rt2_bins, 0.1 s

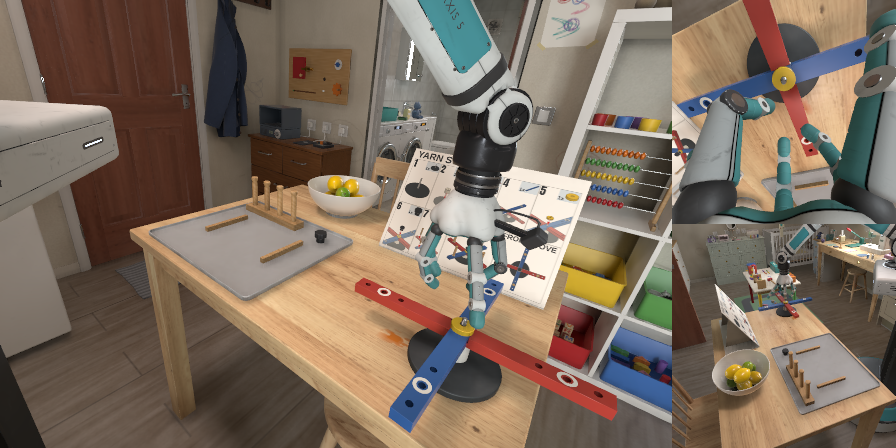R 685 37 897, 0 0 -100, -84 55 0, 46, tips 0 -31 146, 111 -36 130, 18 25 146, -18 25 146, -112 -36 130. Base. Camera 394 -360 1175, 21 89 -40, 98 -19 8

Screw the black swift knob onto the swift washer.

0 124 140 131 128 128 115 186 128 124 130 131 127 126 130 131 129 126 131 130 125 127 126 128 128 128
